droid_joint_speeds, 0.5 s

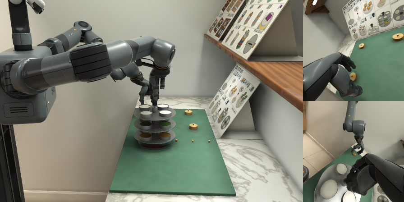R joints 93 63 -77 105 123 -57 -29, 538 -30 222, -3 -1 -100, 8 100 -1, 27, tips 17 24 123, 25 68 125, 6 67 124, -14 43 56. L joints 100 83 -118 128 49 -64 110, 556 264 101, 0 0 -100, -87 -50 1, 56, tips 17 -10 124, 27 -82 125, 6 -83 124, -13 -41 66. Torso joints 652. Base. Camera 344 -1139 561, 15 94 -31, 99 -16 0

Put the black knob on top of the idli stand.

[0.37, 0.18, -0.55, 0.50, -0.93, 0.49, 1.75, 0.87, 0.000, -0.002, 0.001, 0.000, 0.002, 0.000, 0.000, 0.002, 0.002, 0.000, 0.000, 0.000, 0.00, -0.01, 0.00, -0.01, 0.00, 0.01, 0.00, 0.41, 0.000, 0.000, 0.000, 0.000, 0.000, 0.000, 0.000, 0.000, 0.000, 0.000, 0.000, 0.000, 0.001, 0.000, 0.000, 0.000]
